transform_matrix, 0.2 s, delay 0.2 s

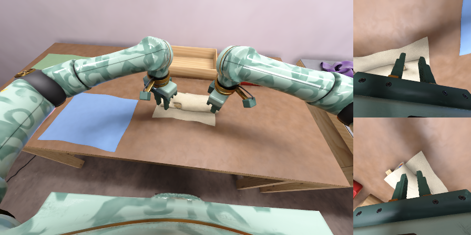R 480 -130 83, 12 -3 -99, -82 56 -11, 22. L 485 80 79, 0 1 -100, 55 83 1, 30. Base. Camera 168 4 481, 54 3 -84, 6 -100 0
right matrix: -0.556 -0.823 0.118 0.480 -0.830 0.557 -0.030 -0.130 -0.041 -0.115 -0.993 0.083; gripper: 0.022
left matrix: -0.833 0.554 0.001 0.485 0.554 0.833 0.007 0.080 0.003 0.007 -1.000 0.079; gripper: 0.030
base: 0.000 0.000 0.000

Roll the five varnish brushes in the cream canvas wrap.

right matrix: -0.766 -0.643 0.005 0.474 -0.643 0.766 -0.010 -0.125 0.003 -0.011 -1.000 0.079; gripper: 0.027
left matrix: -0.963 0.269 -0.003 0.484 0.268 0.963 0.007 0.086 0.005 0.006 -1.000 0.067
